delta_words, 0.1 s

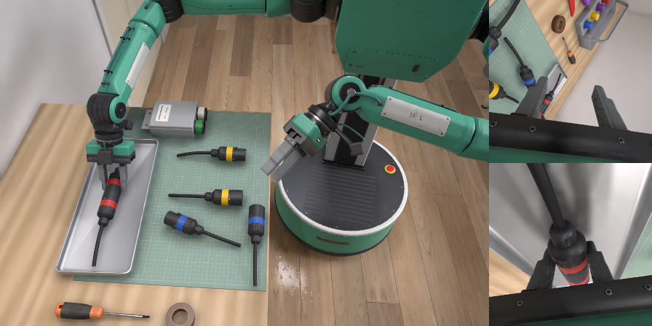R -343 860 586, -3 86 -51, 100 0 -6, 40. L 59 639 470, -67 52 -53, -35 -85 -39, 60. Camera 891, 0 79 61, 100 0 0

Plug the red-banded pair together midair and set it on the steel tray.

R down 3 tipaway 0 close 10 L right 0
